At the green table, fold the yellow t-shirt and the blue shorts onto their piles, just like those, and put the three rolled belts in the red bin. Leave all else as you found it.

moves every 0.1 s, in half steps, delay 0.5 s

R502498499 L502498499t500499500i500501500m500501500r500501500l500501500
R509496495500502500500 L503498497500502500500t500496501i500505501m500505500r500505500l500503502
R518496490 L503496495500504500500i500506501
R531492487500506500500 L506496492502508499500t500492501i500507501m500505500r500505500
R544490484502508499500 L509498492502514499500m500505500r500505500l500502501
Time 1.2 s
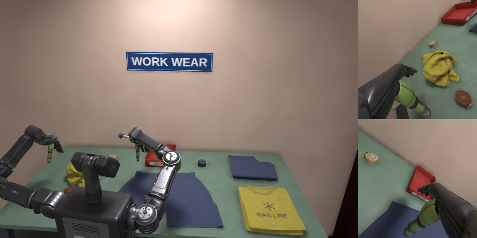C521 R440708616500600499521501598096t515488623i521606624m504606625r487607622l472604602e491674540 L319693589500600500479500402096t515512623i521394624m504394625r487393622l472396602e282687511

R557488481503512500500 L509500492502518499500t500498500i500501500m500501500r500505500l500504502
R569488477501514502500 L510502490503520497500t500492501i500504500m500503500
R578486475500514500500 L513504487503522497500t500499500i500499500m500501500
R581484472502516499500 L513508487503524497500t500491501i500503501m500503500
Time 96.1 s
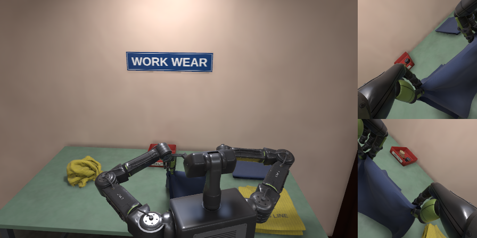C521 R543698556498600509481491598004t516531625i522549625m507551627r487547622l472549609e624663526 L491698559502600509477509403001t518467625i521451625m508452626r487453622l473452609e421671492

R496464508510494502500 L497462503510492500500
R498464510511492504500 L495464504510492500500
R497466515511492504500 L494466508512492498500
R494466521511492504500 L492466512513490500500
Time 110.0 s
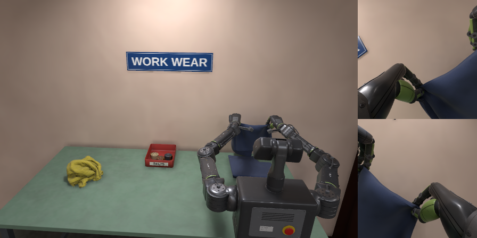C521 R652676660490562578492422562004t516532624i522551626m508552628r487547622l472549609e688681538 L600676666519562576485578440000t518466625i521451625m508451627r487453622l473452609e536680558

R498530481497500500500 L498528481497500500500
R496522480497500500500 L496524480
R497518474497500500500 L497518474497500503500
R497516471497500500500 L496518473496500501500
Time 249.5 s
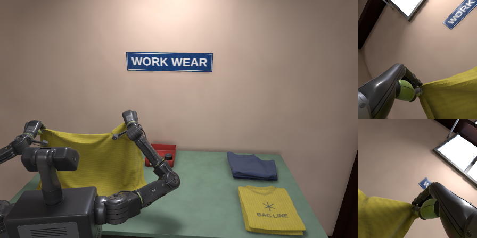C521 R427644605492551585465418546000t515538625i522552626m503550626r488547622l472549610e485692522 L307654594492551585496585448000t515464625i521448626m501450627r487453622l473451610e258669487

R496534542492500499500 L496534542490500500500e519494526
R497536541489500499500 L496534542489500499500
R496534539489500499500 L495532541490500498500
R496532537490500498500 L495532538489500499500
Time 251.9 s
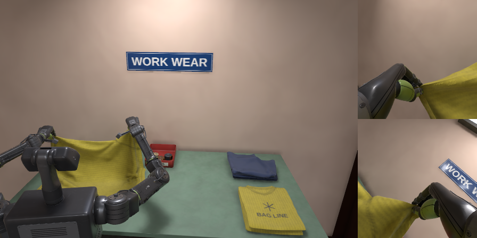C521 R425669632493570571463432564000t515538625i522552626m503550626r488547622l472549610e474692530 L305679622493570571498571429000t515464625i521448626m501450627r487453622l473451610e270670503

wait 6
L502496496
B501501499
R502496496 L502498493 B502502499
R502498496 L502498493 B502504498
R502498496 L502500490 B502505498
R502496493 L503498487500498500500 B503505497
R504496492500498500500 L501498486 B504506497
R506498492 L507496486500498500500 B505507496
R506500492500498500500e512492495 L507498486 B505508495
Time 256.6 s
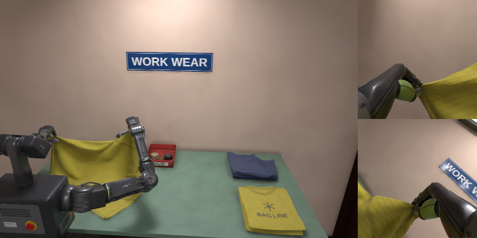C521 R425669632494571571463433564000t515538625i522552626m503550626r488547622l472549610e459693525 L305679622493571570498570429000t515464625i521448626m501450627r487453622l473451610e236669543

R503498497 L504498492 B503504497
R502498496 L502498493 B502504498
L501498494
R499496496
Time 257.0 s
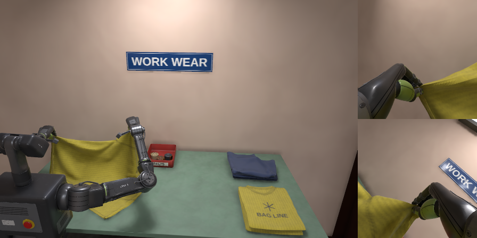C521 R425669632493571571463433564000t515538625i522552626m503550626r488547622l472549610e458693524 L305679622493571570498570429000t515464625i521448626m501450627r487453622l473451610e234668547

L499496496
hold
R499498498500498500500
hold
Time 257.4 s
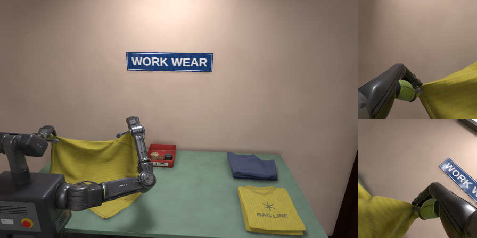C521 R426669633494571570463433564000t515538625i522552626m503550626r488547622l472549610e457693524 L305679623494571570497570429000t515464625i521448626m501450627r487453622l473451610e234668549

hold
hold
hold
hold
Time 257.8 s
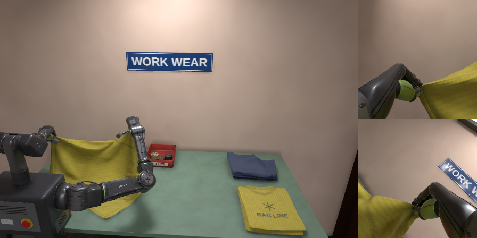C521 R426669632493571570463433564000t515538625i522552626m503550626r488547622l472549610e457693524 L305679622494571570498570429000t515464625i521448626m501450627r487453622l473451610e234668549

hold
hold
R500500500 L497504503
R500504503499502498500 L496510508497502500500
R498508507496502498500 L497516515496502498500
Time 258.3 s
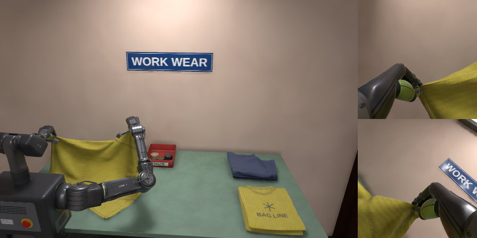C521 R425669632493571570463433564000t515538625i522552626m503550626r488547622l472549610e457693524 L305679622494571570498570429000t515464625i521448626m501450627r487453622l473451610e234668549

R498508510495502497500 L495520519495502497500
R499512511495504497500 L495528525493504495500
R500516513495504497500 L494534531492504496500
R500518516493504495500 L495536532492504496500
R500520516493506495500 L497538534492506496500
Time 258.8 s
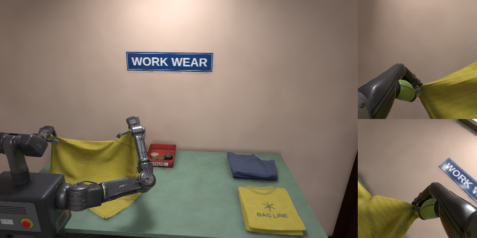C521 R426670633494571570463433565000t515538625i522552626m503550626r488547622l472549610e456693525 L305680624494572569497569428000t515464625i521448626m501450627r487453622l473451610e233669549

R500520516492506496500 L495538532492506496500
R500520516492504496500 L495538532492504496500e504510505
R501518517493504495500 L497536534492504496500e509508508
R501520517493504495500 L497536534492504496500e509510508
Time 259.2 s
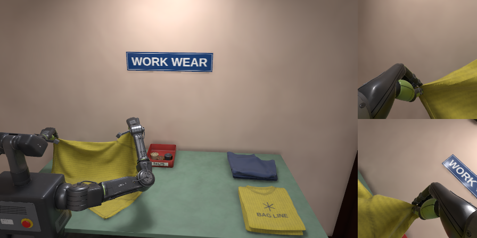C521 R426673636497574567463437568000t515538625i522552626m503550626r488547622l472549610e455692527 L305688630498576565497565424000t515464625i521448626m501450627r487453622l473451610e234672549

R501522517493506495500 L497538534492506496500e509514508
R500522516492506496500 L497536534492506496500e509514508
R500520516493504498500 L497536534492504496500e515512511
R502522519492504499500 L497536534493502498500e519512513
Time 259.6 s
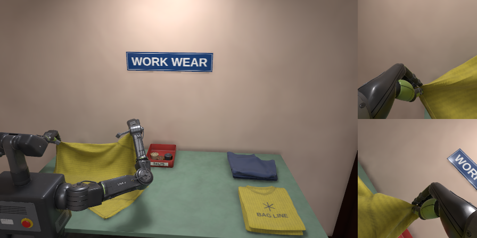C521 R426679640502578562464443573000t515538625i522552626m503550626r488547622l472549610e452692530 L304697637502580560496560420000t515464625i521448626m501450627r487453622l473451610e235675551

R502524519493502501500 L498540533493502501500e524512517
R501522517494502502500 L498538533494502502500
R503522516493504504500 L498534533494502502500
R503522516491504502500 L500536531494502502500
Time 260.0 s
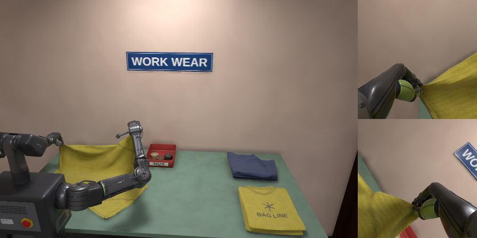C521 R427684644507582557465448578000t515538625i522552626m503550626r488547622l472549610e449691533 L304705645506583555494555417000t515464625i521448626m501450627r487453622l473451610e237677552

R502524519491502502500 L500538534494502502500
R502526519493502504500 L500538534494502502500
R502526519494504502500 L500536534496502501500
R503524516493504501500 L500534531496502501500
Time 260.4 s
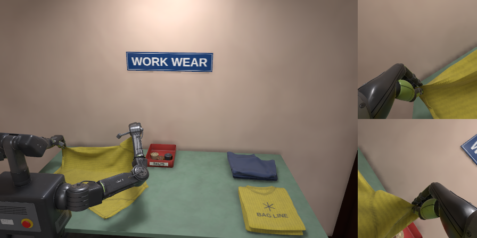C521 R428690648507585553467452581000t515538625i522552626m503550626r488547622l472549610e446692537 L304714652506586550493550414000t515464625i521449626m501450627r487453622l473451610e242680556

R501520514493502501500 L500530526496502501500e534504516
R502516512494502502500 L499524521497502503500
R501512507 L500516516498500501500
R501508504498502501500 L499512508498500501500
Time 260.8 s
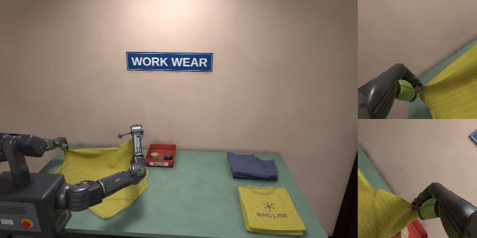C521 R428695652506588548469456585000t515538625i522552626m503550626r488547622l472549610e443692540 L304722659506589546490546412000t515464625i521449626m501450627r487453622l473451610e246682558

L500502503
hold
hold
hold
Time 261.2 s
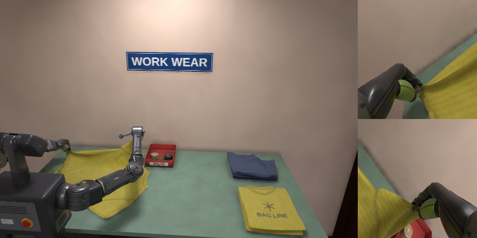C521 R429700655506590543472460587000t515538625i522552626m503550626r488547622l472549610e439691543 L304729665506590543488543411000t515464625i521449626m501450627r487453622l473451610e253683561

hold
hold
L499498498
L497500500
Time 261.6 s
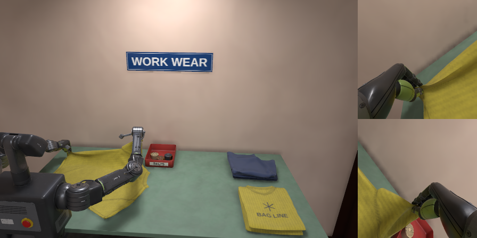C521 R429702656506591542473461588000t515538625i522552626m503550626r488547622l472549610e438691543 L304731667505590542488543410000t515464625i521449626m501450627r487453622l473451610e255684562

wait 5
R499498493 L499498493
R498498488500504503500 L497498490
R499496483498508504500 L497496487502500499500
R499498480498510504500 L497496484
R500500474499512506500 L498498481504500499500
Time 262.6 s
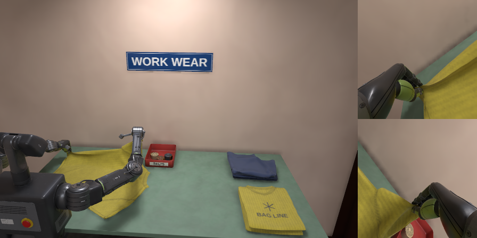C521 R429702656505591542473461588000t515538625i522552626m503550626r488547622l472549610e438691543 L304732667505590542488543410000t515464625i521449626m501450627r487453622l473451610e255684562

R499500470498514507500 L497498477504500499500
R498500466498516507500 L497498477504500499500
R497500461498516507500 L497496477504500499500
R497502461498518510500 L497500477504500499500
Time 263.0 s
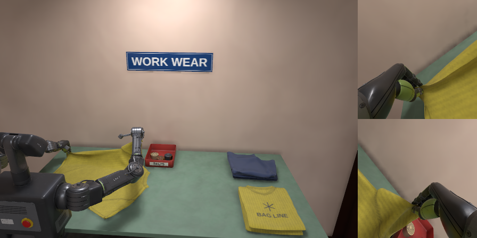C521 R429702653505591541478461589000t515538625i522552626m503550626r488547622l472549610e440692541 L304731665506590543488543411000t515464625i521448626m501450627r487453622l473451610e252685561

R497502461498518510500e519508479 L496500480504500499500
R496506457498518507500e519508479 L499500483504500499500
R494508455498518507500e519510476 L497498484504500499500
R494510455499518508500 L497502484503500500500
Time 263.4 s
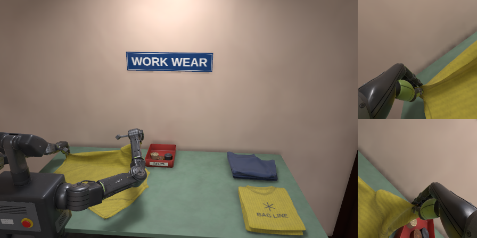C521 R429703647505592540490461591000t515538625i522552626m503550626r488547622l472549610e445696537 L303731661506589546489546412000t515464625i521448626m501450627r487453622l473451610e248686559

R495512453498516507500 L499504486503500500500
R495516453498516507500 L499506486503500500500
R495520453498518507500 L497506487503500500500
R493522454498518507500 L497506487504500499500
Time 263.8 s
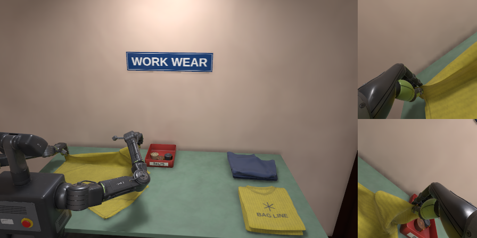C521 R428704638505592538505462592000t515538625i522552626m503550626r488547622l472549610e450698531 L303731657507587549489549414000t515464625i521448626m501450627r487453622l473451610e244688557

R492522455499518508500 L497506487
R490524456499518508500 L497506487503500500500
R491526458498518507500 L498506488503500500500
R491530461498516507500 L497506487504500499500
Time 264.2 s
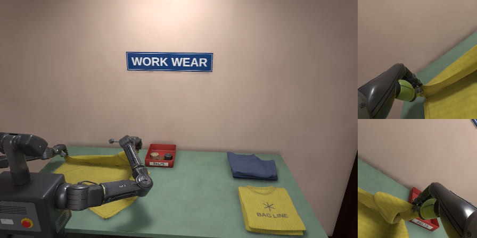C521 R427708628505593537519463591000t515538625i522552626m503550626r488547622l472549610e454701525 L302733654507586551489551415000t515464625i521448626m501450627r487453622l473451610e242690555

R492534462498516507500 L497506487
R492536462498518507500 L498506488
R491540464498518507500 L498506488503500500500
R492542468498516507500 L498506488504500499500
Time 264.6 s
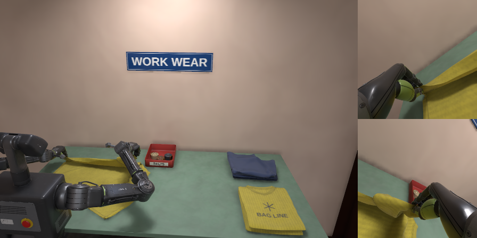C521 R425714619505593536534465587000t515538625i522552626m503550626r488547622l472549610e456705521 L302735652507585553489553416000t515464625i521448626m501450627r487453622l473451610e241692554

R493542469499514506500 L497506487
R493540472499514506500e500514487 L497506487503500500500
R494538474498512504500 L498506488
R495532481500510503500 L498504491
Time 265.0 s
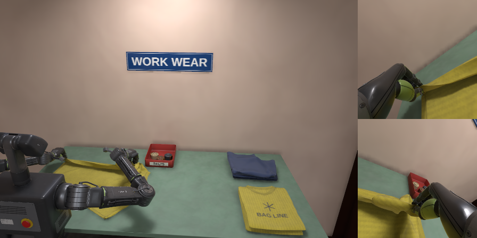C521 R424722611504594534546467582000t515538625i522552626m503550626r488547622l472549610e456709517 L302736650507584554489555417000t515464625i521448626m501450627r487453622l473451610e239694552

R494530484500508503500 L498504494502500499500
R495520488500506503500 L498502494
R498514491 L498502494
R499506496500502500500
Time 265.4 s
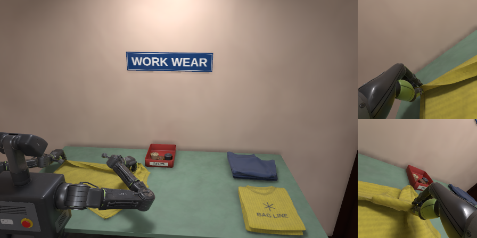C521 R422731605504594534556470577000t515538625i522552626m503550626r488547622l472549610e456713514 L301738648507583556489556418000t515464625i521448626m501450627r487453622l473451610e238696551

L500498497
hold
hold
hold
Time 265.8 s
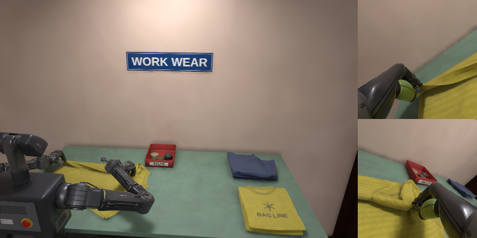C521 R422736603504594533560471575000t515538625i522551626m503550626r488547622l472549610e455715513 L301739647508582556490557418000t515464625i521448626m501450627r487453622l473451610e237697550

hold
R500500497501502502500 L498498488
R500502497 L496500480501500502500e491496495
R501504494501504502500 L495502475
R502504496 L497500474
R500504497501504502500 L497500474
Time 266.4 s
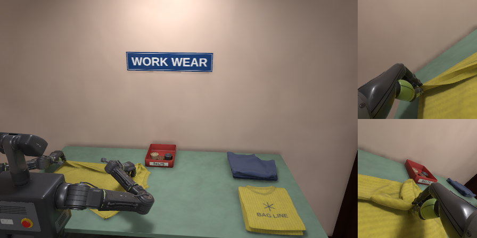C521 R422736603505594533560471575000t515538625i522551626m503550626r488547622l472549610e455716513 L301739647508582556490557418000t515464625i521448626m501450627r487453622l473451610e237697550

R500504497 L495500475
R500502497
L498500494
hold
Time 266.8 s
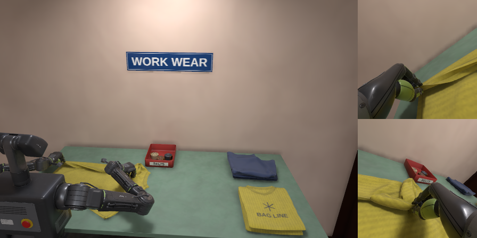C521 R422738602504594534562471573000t515538625i522551626m503550626r488547622l472549610e455717512 L300739642507582557489557419000t515464625i521448626m501450627r487453622l473451610e235697548

hold
hold
Rt504533484i497481491l500501500 Lt504467485i498519491
Rt503522490i498491496m501498497r499507501l499505501 Lt502478491i499508497m502504497r499493501l499495500
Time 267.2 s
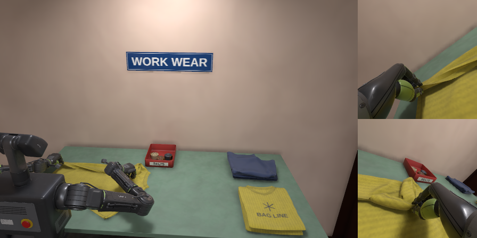C521 R422738602504594534563471572000t515538625i522551626m503550626r488547622l472549610e455717512 L300740639507582557489557419000t515464625i521448626m501450627r487453622l473451610e233698547

Rt501499498i499508500m501514501r499518501l498517501 Lt500500498i500490500m502488499r499484501l498486501
Rt500483500i499516500m501518500r499524500l499523500 Lt499516500i499481500m501481499r499476500l500474500
Rt500478500i499519499m501522500r500517499l501522499 Lt499520500i500481499m501481499r500482500l500479500
Ri500516499m501514499r501507499l502512499 Li500484498m502487499r501491499
Rt500492500i500509499m500507499r501506499l501506499 Lt500507500i500493499m501492500r501494499l501495499
Rt500499500 Lt500501500
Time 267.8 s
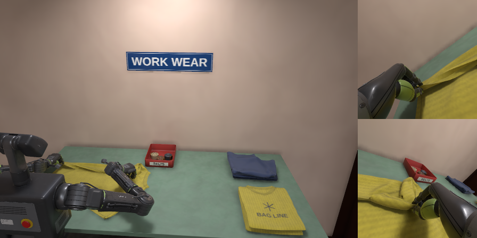C521 R422739602504594534563471572000t515539624i521554626m503554626r487554623l471554610e455717512 L300740639507582557489557419002t516463624i521446627m502447626r487447622l472446610e233698547

hold
Lt500499500
hold
hold
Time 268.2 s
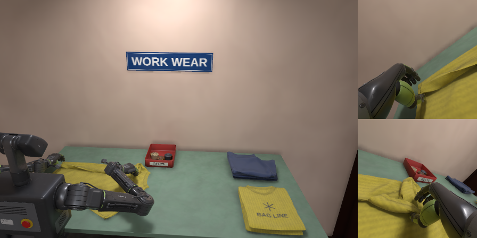C521 R422739602504594534563471572041t515518624i521573625m504575625r487571622l472575610e455717512 L300740639507582557489557419040t515482624i521426625m504428625r487429622l472425610e233698547

hold
R500496497 L500496497
hold
R499492493 L499492493
R498490488 L497486487
R500482487497502500500 L496478483497500500500
R501476486494502499500 L496472480493502501500
R501470489493500501500 L496466480488502502500
R502468490491500502500 L496466480488500502500
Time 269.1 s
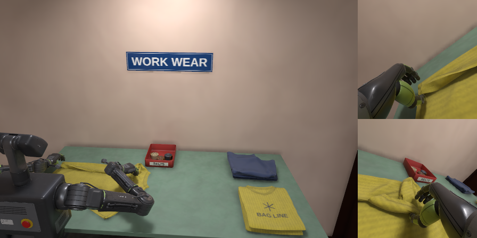C521 R422738602504594534563471572041t515519624i521575625m504575625r488575621l472577609e455717512 L300740639507582557489557419040t515481624i521425625m504426626r487425621l473423609e233697547

R505468493491500502500e503478513 L496466480488500502500e492464499
R506468495490500500500 L495466478487500503500
R512468498490502500500 L495466478486500501500
R514470501490504503500 L494472477486500501500
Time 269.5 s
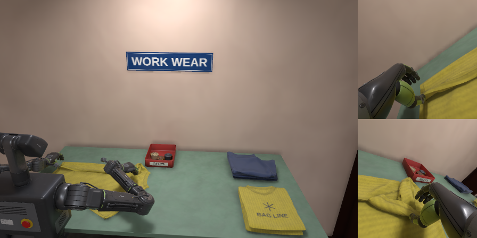C521 R422734599504595532563473572041t515519624i521575625m504575625r488575621l472577609e456715513 L299735635507584554488554417040t515481624i521425625m504425626r487425621l473423609e230693545

R517470504490506503500 L494472477486500501500
R522470508490506500500 L494472477487500503500
R525472511490504500500 L494472477487500503500
R527472514490504503500 L492474475486500501500
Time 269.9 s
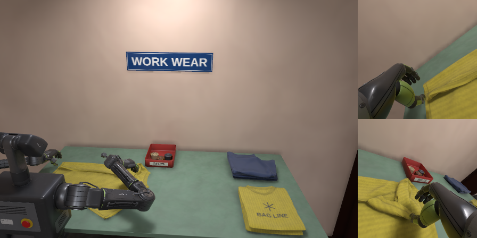C521 R423728598503597525564479574041t515519624i521575625m504575625r488575621l472577609e456711516 L298728631506589546488546412040t515481624i521425625m504425626r487425621l473423609e228686544

R530472517491504502500 L492476475487500500500
R531474519491504502500 L492480478488500502500
R527480514493504501500 L494484484491500502500
R518486509496504501500 L495488488493500501500
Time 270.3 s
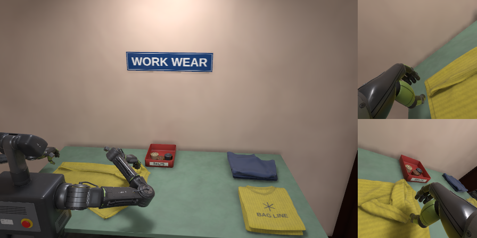C521 R427722600503598517567485573041t515519624i521575625m504575625r488575621l472577609e455708519 L297723626505593537487537408040t515481624i521425625m504425626r487425621l473423609e226681543

R508494504
R503496500 L499496496
hold
hold
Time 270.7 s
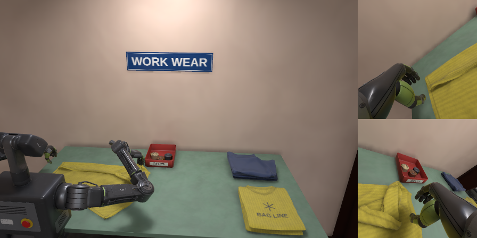C521 R434717603501600510569492572041t515519624i521575625m504575625r488575621l472577609e454704523 L295718621504596528487529405040t515481624i521425625m504425626r487425621l473423609e225678542

hold
hold
R491504495499498498500t500497500i500503500m500503500r500503500l500503500
R480510491497498500500
R470520489496496501500
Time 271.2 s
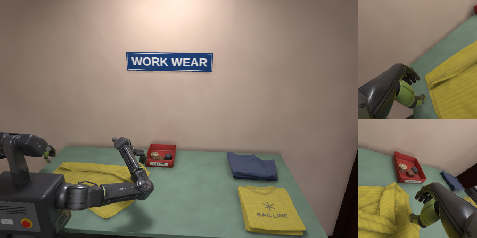C521 R436716604501600509570493571041t515519624i521575625m504575625r488575621l472577609e454703524 L295718620504596526487526404040t515481624i521425625m504425626r487425621l473423609e225678542

R466526487496496501500
R464532485494494499500
R467534485494494499500
R473536489493494501500
R477538491493496501500
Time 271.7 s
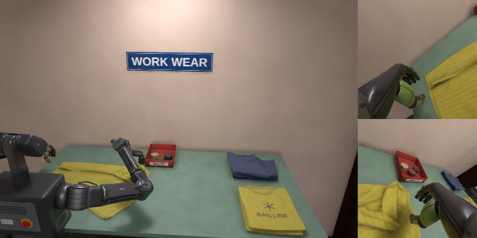C521 R432719603501600507569495572046t515517624i521577625m504577625r488577621l472579609e453705524 L295718620504596526487526404040t515481624i521425625m504425626r487425621l473423609e225678542

R484538493496496501500
R486540493
R491544495500498500500e503512487
R493546495500498500500
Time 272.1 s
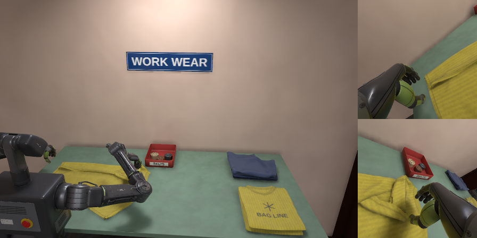C521 R425726600501600502566498575046t515516624i521577625m504578625r488577621l472579609e451709524 L295718620504596526487526404040t515481624i521425625m504425626r487425621l473423609e225678542

R496536495500498500500
R497526497
R499510498
hold
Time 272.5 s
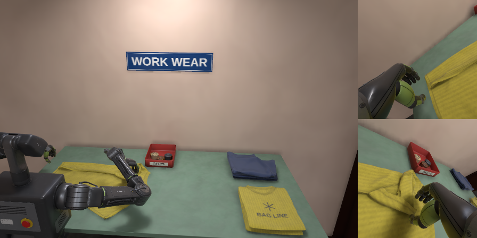C521 R422736599500600500564500577046t515516624i521577625m504578625r488577621l472579609e451712523 L295718620504596526487526404040t515481624i521425625m504425626r487425621l473423609e225678542

hold
R502498499t500506500i500496500m500495500r500495500l500494500
hold
Ri500496500
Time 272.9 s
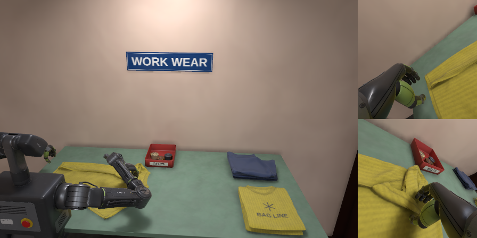C521 R421742599500600500564500577046t515516624i521577625m504578625r488577621l472579609e451714521 L295718620504596526487526404040t515481624i521425625m504425626r487425621l473423609e225677542

Rt500504500i500496500m500495500r500496500l500495500
Rt500504500i500496500r500496500l500494500
Ri500496500m500495500r500496500
Rt500504500i500496500m500495500r500496500l501495500
Rt500504500i500496500m500495500r500496500l500495500
